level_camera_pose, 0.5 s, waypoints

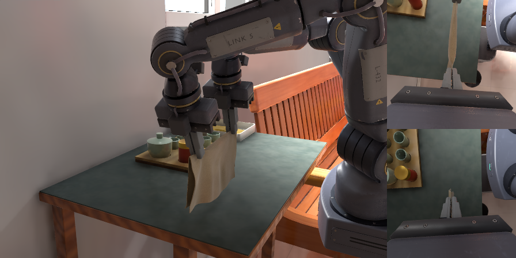R 95 242 892, 14 95 27, 89 0 -46, 2. L 8 244 719, 20 91 37, 89 -1 -45, 2. Base. Camera 411, 0 27 96, 100 0 0
R524561473514595527589500454002 L502561430520591537589499455002 B500500500

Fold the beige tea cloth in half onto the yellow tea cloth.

R527560482513595528590500457002 L507561438520590538590498457000
